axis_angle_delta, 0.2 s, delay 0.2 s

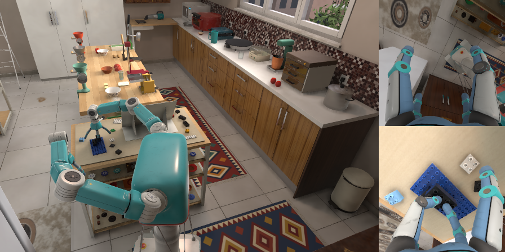R 537 -537 81, 2 0 -100, -42 91 -1, 8, tips 0 -10 123, 86 0 116, 0 11 123, -86 0 116. L 483 33 267, 0 1 -100, 0 -100 -1, 126, tips 0 73 123, 73 0 123, 0 -73 123, -73 0 123. Base. Camera -86 952 1202, -2 -83 -56, -100 0 4

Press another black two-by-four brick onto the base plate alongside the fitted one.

right position: -0.1 -0.3 -2.3; rotation: -0.80 0.60 -0.01 0.5; gripper: 0.0; thumb: 0.0 0.4 -0.2; index: 0.0 0.0 0.0; middle: 0.0 -0.5 -0.3; ring: 0.0 0.0 0.0
left position: 0.0 0.0 0.0
base: 0.0 0.0 0.0
